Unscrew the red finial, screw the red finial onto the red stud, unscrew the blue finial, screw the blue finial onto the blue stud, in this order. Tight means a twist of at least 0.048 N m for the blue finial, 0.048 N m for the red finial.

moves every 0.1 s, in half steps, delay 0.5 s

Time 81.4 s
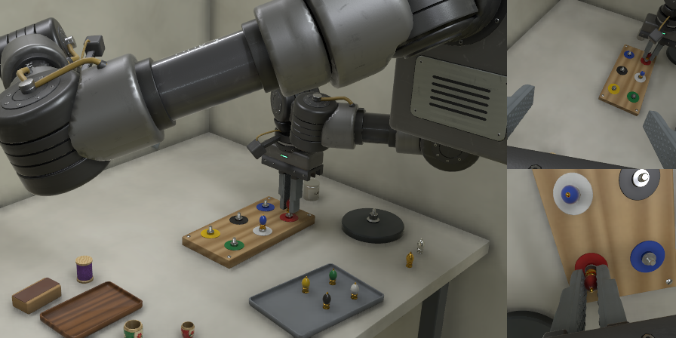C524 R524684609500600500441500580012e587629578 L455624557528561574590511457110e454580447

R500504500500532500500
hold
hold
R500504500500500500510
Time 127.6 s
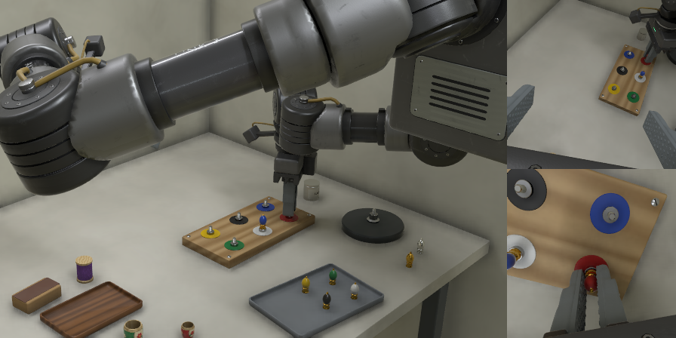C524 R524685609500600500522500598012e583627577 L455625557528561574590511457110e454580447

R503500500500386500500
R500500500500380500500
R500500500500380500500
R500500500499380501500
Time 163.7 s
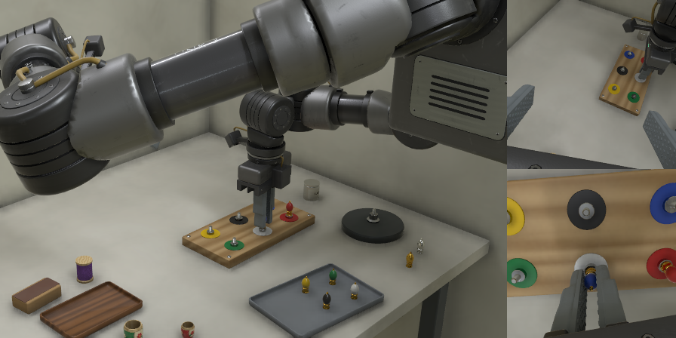C524 R512684595501600500554500584012e577622581 L455625558528561574590511457110e454580447

R501502499500508500500
R503502500500546500500
R503502500500590500500
R501500499500614500500
R500500497500618500500
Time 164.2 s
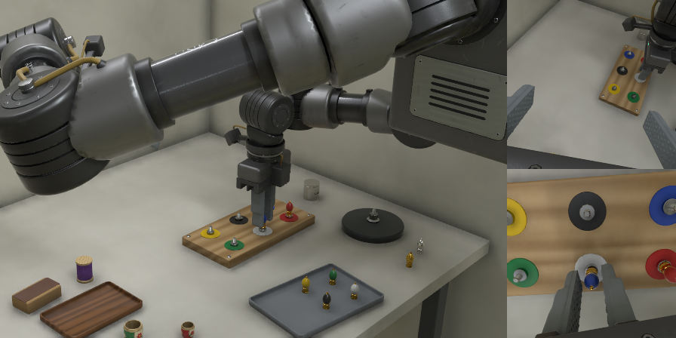C524 R511683595500600500554500584022e576622581 L455625557528561574590511457110e454580447

R500500500500618500500
R500500500501620499500
R500500500501618499500
R500500500503618500500
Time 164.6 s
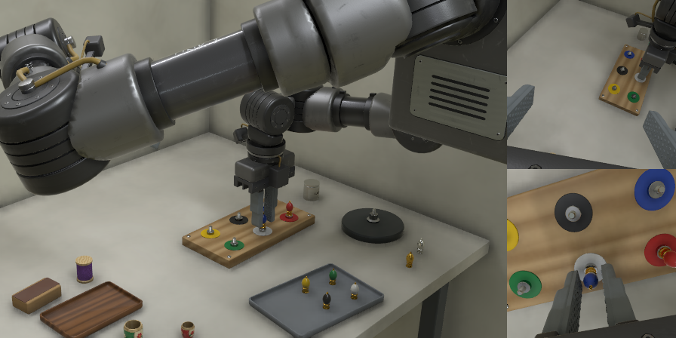C524 R512684595500600500583500555022e579625576 L455625558528561574590511457110e454580447

R501500501501618501500
R500500500500620500500
R500500500500618500500
R500500500500618500500
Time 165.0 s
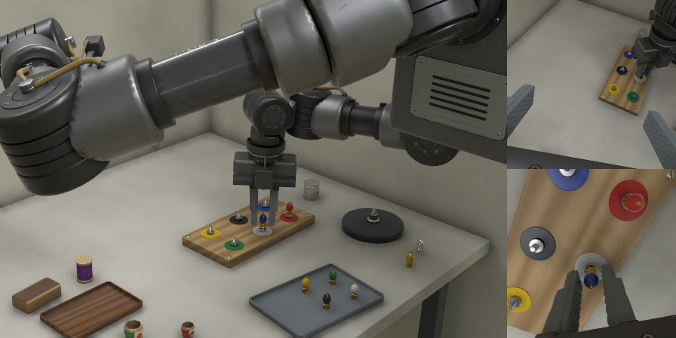C524 R511684595501600499599499485022e581627573 L455625557528561574590511457110e454580447

R500502500500618500500
R500502500500618500500
R501500499500620500500
R500500500500620500500
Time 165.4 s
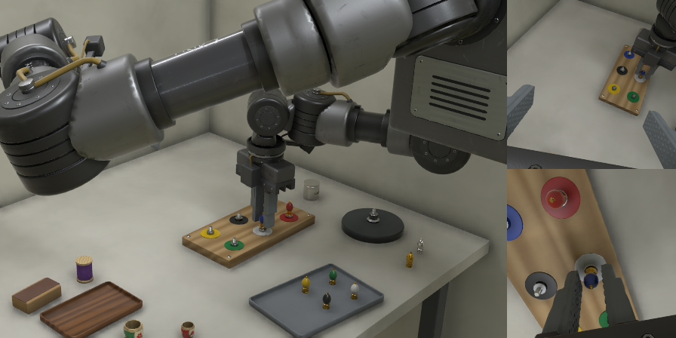C524 R511684595500600499546499411022e584629571 L455625557528561574590511457110e454580447

R500500500501618499500
R500500500501618499500
R500500500500620500500
R500500500500620500500
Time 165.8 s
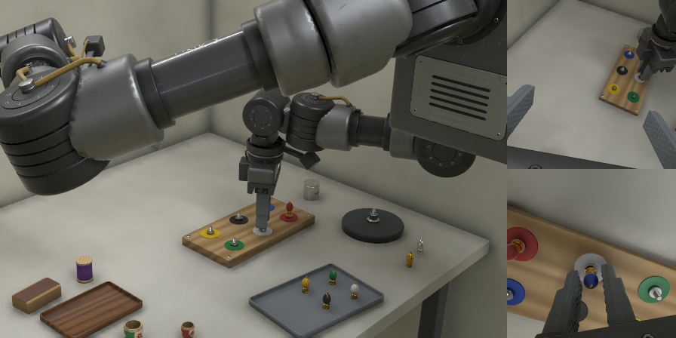C524 R511684595500600499465499406022e585630570 L455625557528561574590511457110e454580447

R500500500500618500500e490496501
R500500500500618500500e499500501
R501500501500620500500
R501500501500620500500e501498501
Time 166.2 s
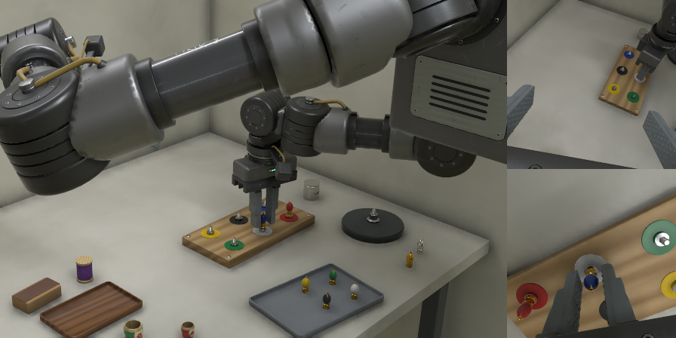C524 R511684595500600500412500453022e584629570 L455625557528561574590511457110e454580447

R500500500500618500500
R503500500500618500500e504502502
R500500500500620500500e503502503
R501500501501614499500
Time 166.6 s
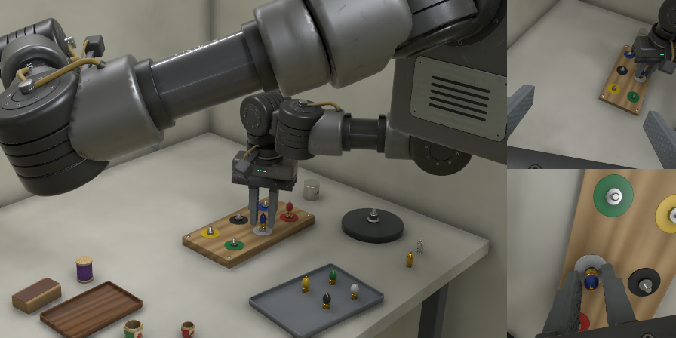C524 R511684595500600500410500544022e582628570 L455625557528561574590511457110e454580447

R500500500500574500500e500498500
hold
R501500501500504500500
R500500500500500500479
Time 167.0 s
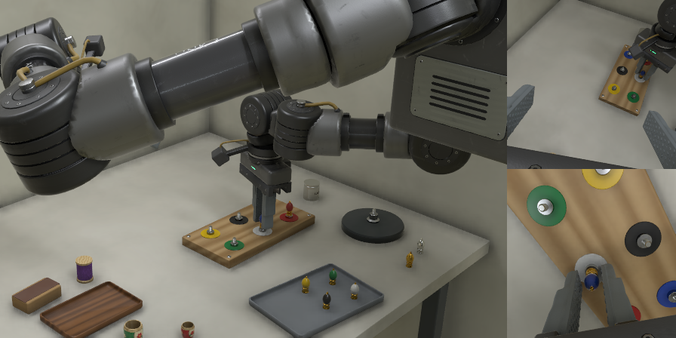C524 R511684595500600500462500593022e581628570 L455625557528561574590511457110e454580447

hold
hold
hold
R500500500500492500500
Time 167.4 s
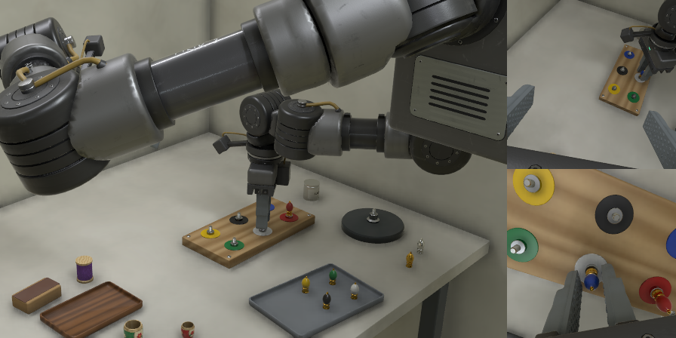C524 R511684595500600500515500599022e582628570 L455625557528561574590511457110e454580447

R500498500500454500500
R500498500500410500500
R500496500500386500500
R500496500500380500500
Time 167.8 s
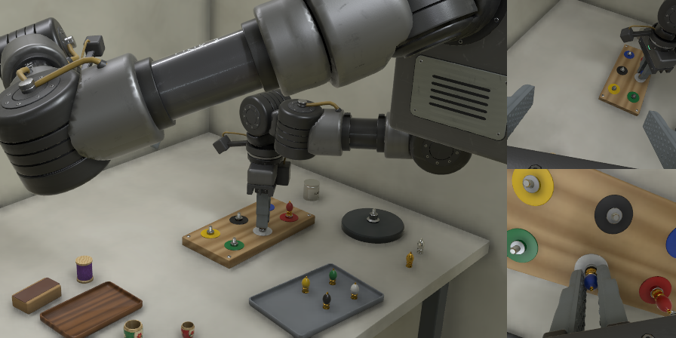C524 R511684595500600500515500599012e582628570 L455625557528561574590511457110e454580447

R500496500500380500500
R500494500500382500500
R500494500500382500500
R500494500500382500500
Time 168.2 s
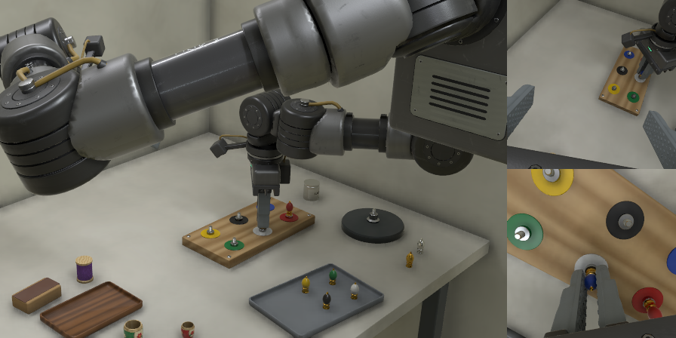C524 R511684595500600500475500597012e584629570 L455625557528561574590511457110e454580447

R500494500500382500500
R500494500500382500500
R500494500500380500500
R500494500500380500500
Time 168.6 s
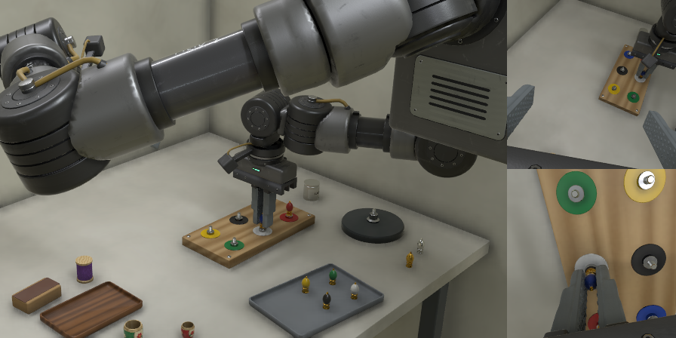C524 R511684595500600500416500555011e585630570 L455625558528561574590511457110e454580447

R500494500500380500500
R500494500500382500500
R500494500501382501500e481488514
R500494500501384501500
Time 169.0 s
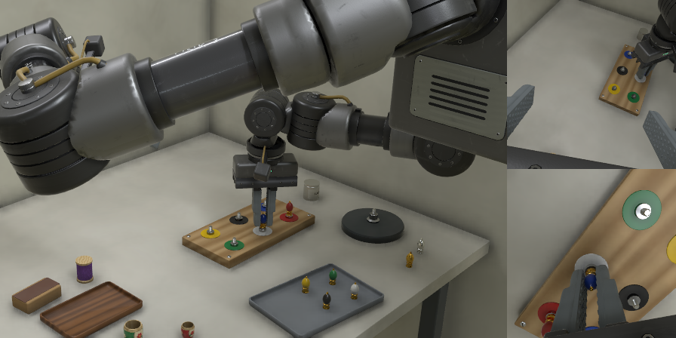C524 R511684595500600500403500475011e585629571 L455625558528561574590511457110e454580447

R500494500500382500500
R500494500500380500500
R500494500500380500500
R500494500501382501500
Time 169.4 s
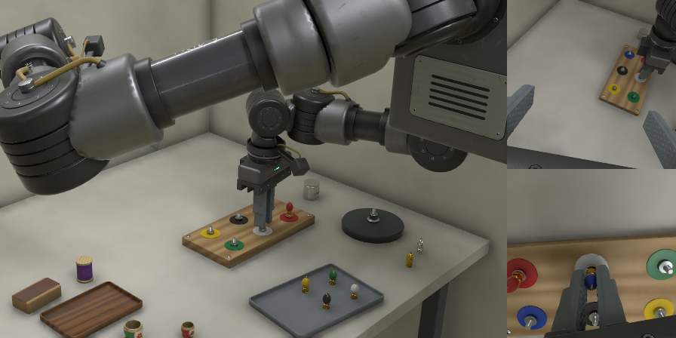C524 R511684595500600499464500407011e582628573 L455625558528561574590511457110e454580447

R500494500501382501500e489488515
R500494500500380500500e496496501
R500494500501382499500e499500496
R501494499501382501500e499500496
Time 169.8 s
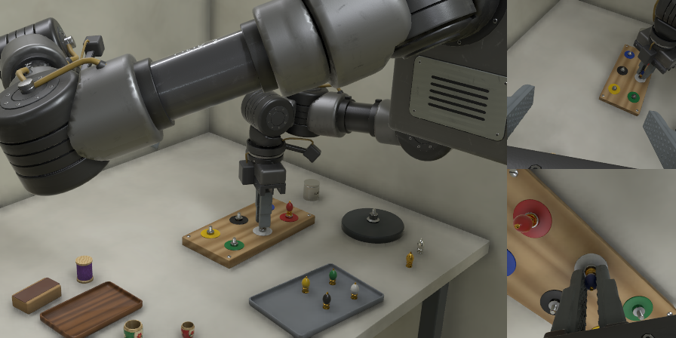C524 R511684595500600499545499411011e578624578 L455625558528561574590511457110e454580447

R500494500500380500500e500502494
R501494499500380500500e499502493
R501494499500382500500e497498500
R500494500500388500500e497498500
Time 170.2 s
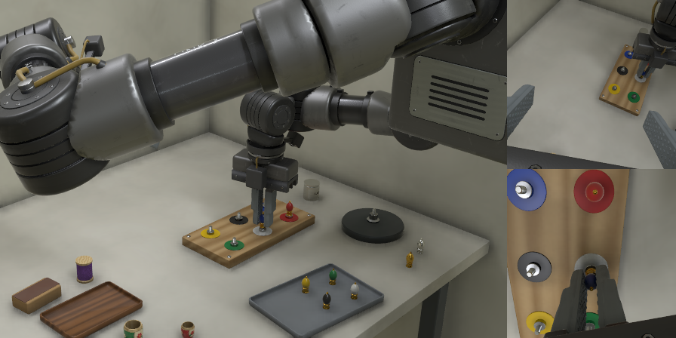C524 R511684595500600499596499474011e577623580 L455625558528561574590511457110e454580447

R500494500500426500500
R500494500501470501500
hold
R501494499500500500500
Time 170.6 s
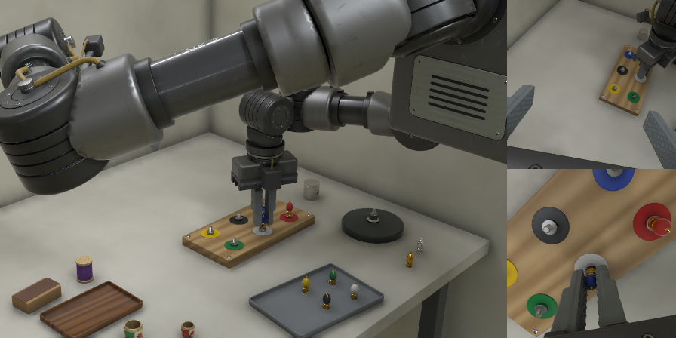C524 R511684595501600500589499545012e577623580 L455625558528561574590511457110e454580447

L501498499
hold
R501494499500500500510
R501494499500500500509
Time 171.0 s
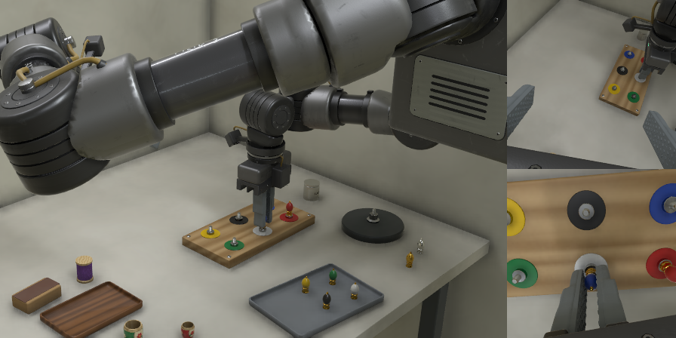C524 R511684595500600500554499584012e577623580 L455625558528561574590511457110e454580447

hold
hold
R500502500500526500500
R500502500500570500500
R500502500500604500500
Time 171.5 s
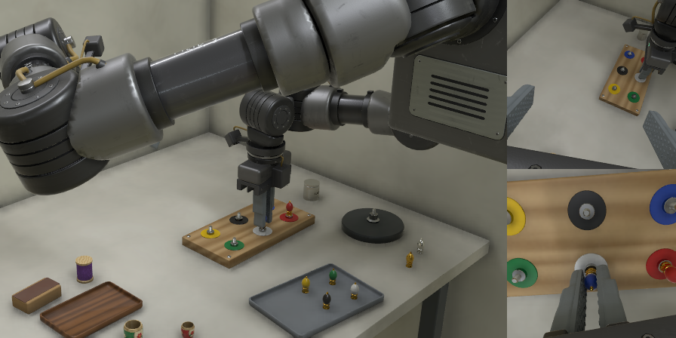C524 R511684595500600500554500584012e577623580 L455625558528561574590511457110e454580447

R501500499500618500500
R501500499500618500500
R501502499500618500500
R501502501500618500500
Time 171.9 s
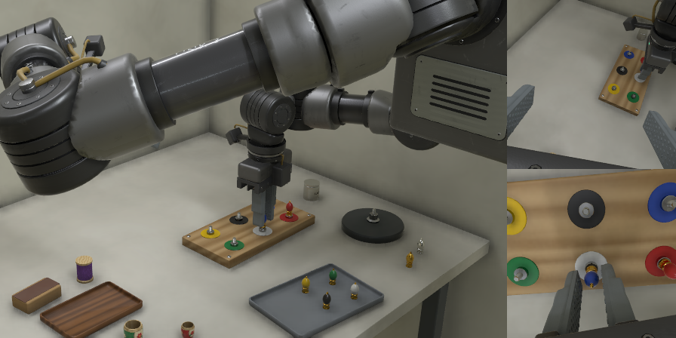C524 R511683595500600501564499577021e578624578 L455625557528561574590511457110e454580447

R501500501501618501500
R500500500501620501500
R501500499500620500500
R500500500500618500500
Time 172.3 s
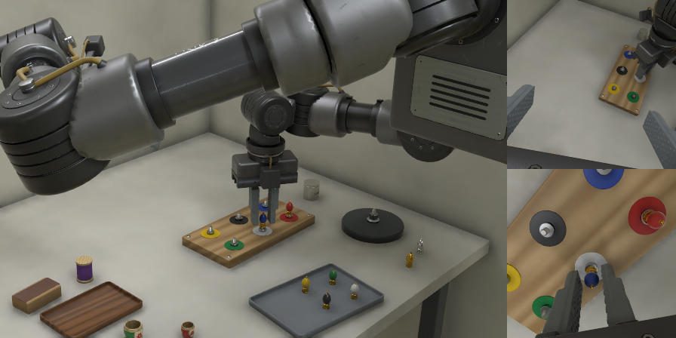C524 R511683595501600500599499516021e580626574 L455624557528561574590511457110e454580447

R500500500500618500500
R500500500500618500500
R500500500500618500500
R500500500500618500500
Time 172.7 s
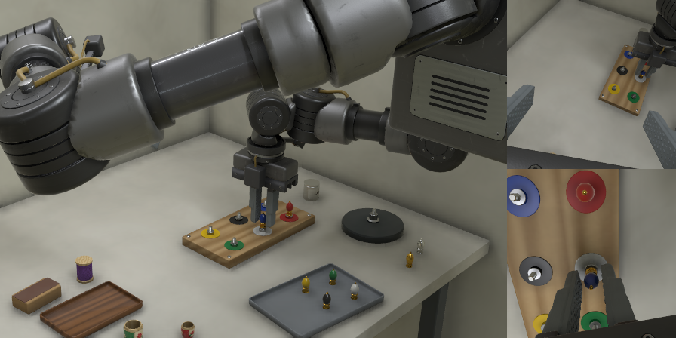C524 R511684595500600499571500430021e584629571 L455625557528561574590511457110e454580447

R500500500500618500500
R500500500500620500500
R500500500500618500500
R500500500500618500500
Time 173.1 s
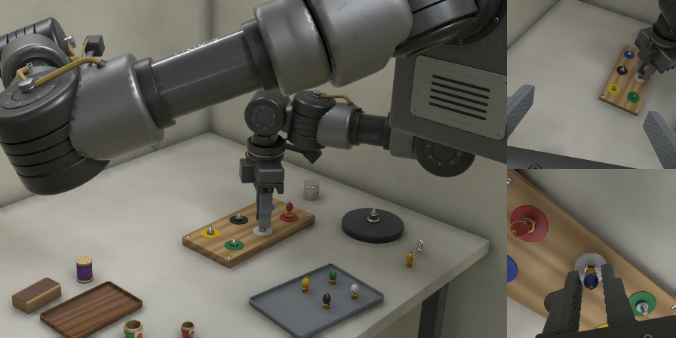C524 R511684595500600499506499400021e585630570 L455625557528561574590511457110e454580447

R500500500500618500500
R500500500500620500500
R500500500500618500500e490496501
R500500500500618500500e497498503
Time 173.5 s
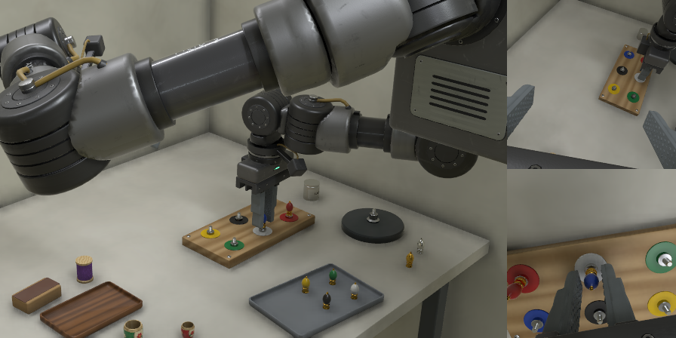C524 R511684595499600500423499436021e584629570 L455625557528561574590511457110e454580447

R501500501499618499500e500500503
R501500501500620500500e499498501
R501500501500620500500e500500500
R500500500500620500500e501500501
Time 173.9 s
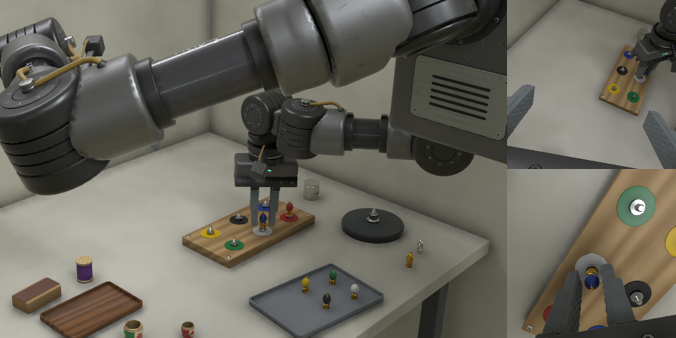C524 R512684595499600500400499504021e582628570 L455624557528561574590511457110e454580447

R500500500500620500500e500500500
R501500499500594500500
R501500499500550500500
R500500500
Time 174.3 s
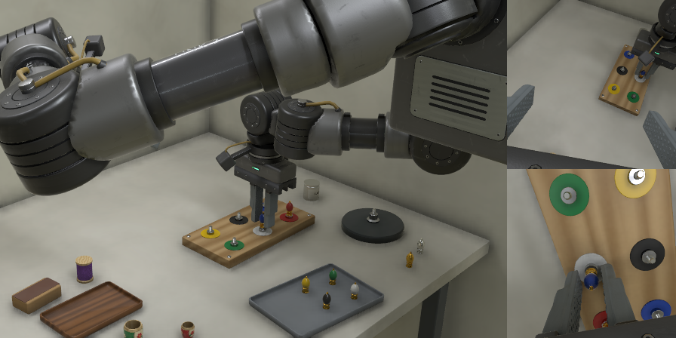C524 R511684595500600500436500577021e582628570 L455624557528561574590511457110e454580447

hold
R500500500500498500479
hold
R500500500500500500500
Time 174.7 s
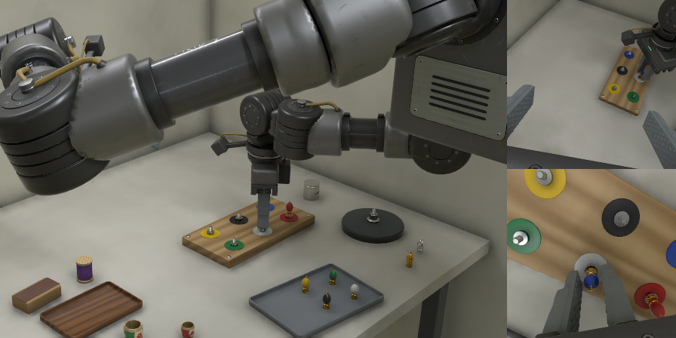C524 R512684595500600500509500600021e581628570 L455624557528561574590511457110e454580447

hold
R500498500500476500500
R500498500500430500500
R500498500500394500500
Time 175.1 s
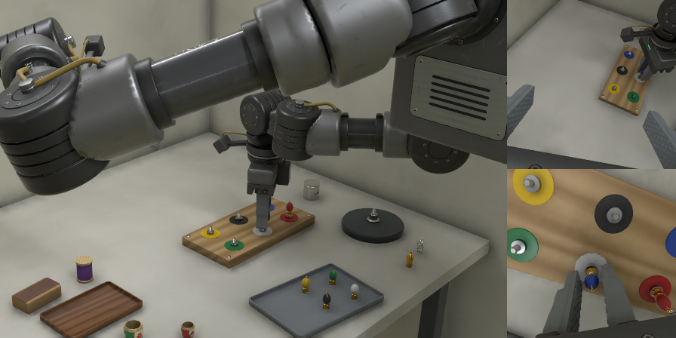C524 R511684595500600500515500599014e581627570 L455625557528561574590511457110e454580447

R500496500500382500500
R500496500500382500500
R500494500500380500500
R500494500500380500500
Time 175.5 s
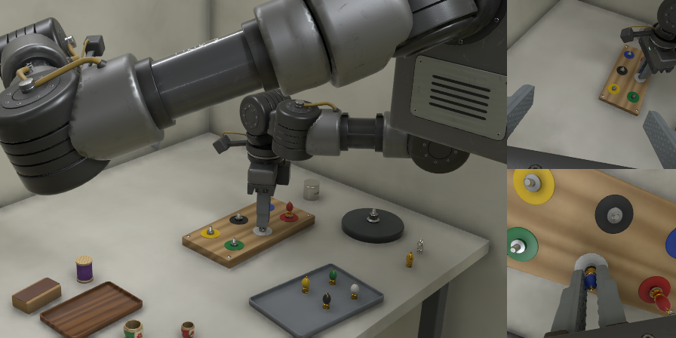C524 R511684595500600500510500599012e581628570 L455625557528561574590511457110e454580447

R500494500500382500500
R500494500500382500500
R500494500500382500500
R500494500500382500500
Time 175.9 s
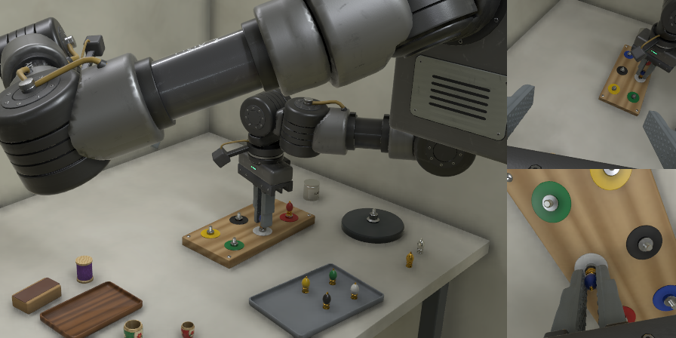C524 R511684595500600500438500578011e584629570 L455625558528561574590511457110e454580447

R501494499500382500500
R501494499500380500500
R501494499500380500500e482490510
R501494499500382500500
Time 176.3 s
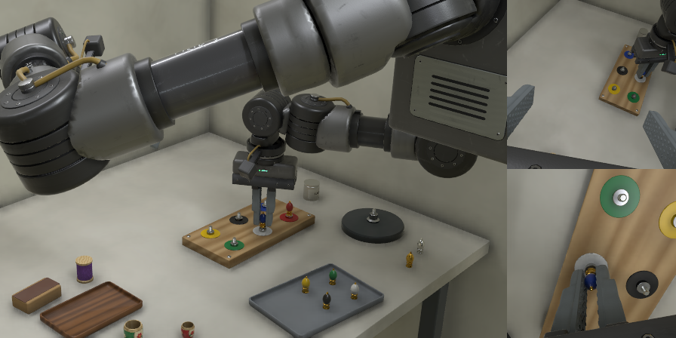C524 R511684595500600500400500495011e585630571 L455625558528561574590511457110e454580447

R501494499500382500500
R501494499501382499500
R500494500503380500500
R500494500501382501500
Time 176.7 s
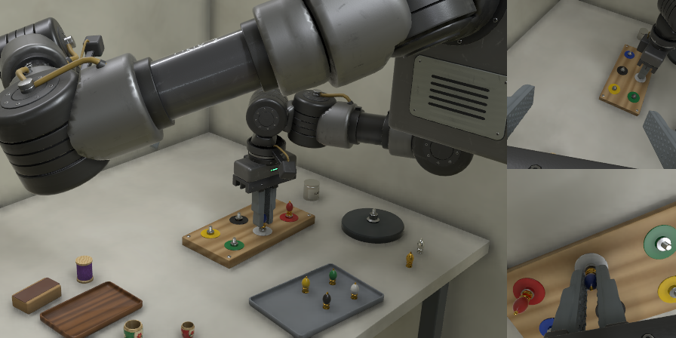C524 R511684595500600500437499422011e584629572 L455625558528561574590511457110e454580447

R500494500500382500500
R501494499500382500500e480482523
R501494499500380500500e488488513
R500494500500382500500e496496501
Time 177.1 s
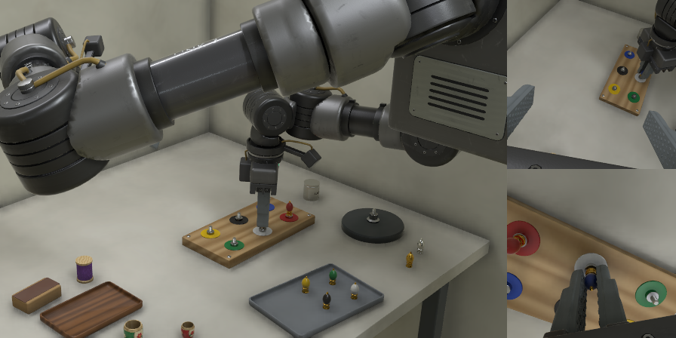C524 R511684595500600500515500401012e580626575 L455625558528561574590511457110e454580447

R500494500500382500500e499500496
R500494500500380500500e499502496
R500494500500380500500e499502496
R500494500500380500500e499502496
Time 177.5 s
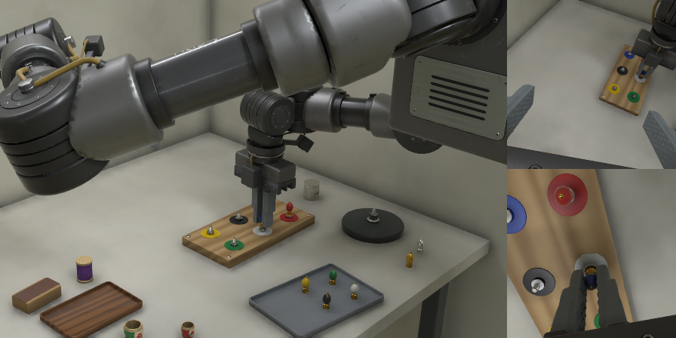C524 R511684595500600499577500437012e577623579 L455625558528561574590511457110e454580447

R500494500501382501500e497498500
R500494500501406501500e499498501
R500494500500450500500
hold
